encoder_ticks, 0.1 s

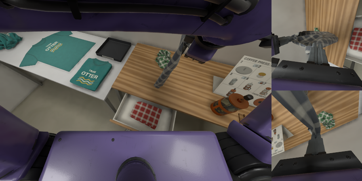R joints 139 34 58 74 77 113 -148, 587 -264 1303, 24 -12 -96, 62 78 6, 3. L joints 164 -4 73 92 -32 -62 162, 367 -195 1324, 56 -34 -76, -62 43 -65, 5. Torso joints 824. Base. Head 0 62. Camera 115 0 1522, 47 0 -88, 0 -100 0
3632,2436,2708,2884,2924,3337,363,3,3917,2001,2876,3095,1688,1345,3896,5,824,0,0,2048,2049,2754

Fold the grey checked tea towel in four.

3658,2430,2697,2923,2876,3309,405,0,3872,2004,2873,3099,1617,1366,3824,0,825,0,0,2048,2049,2754
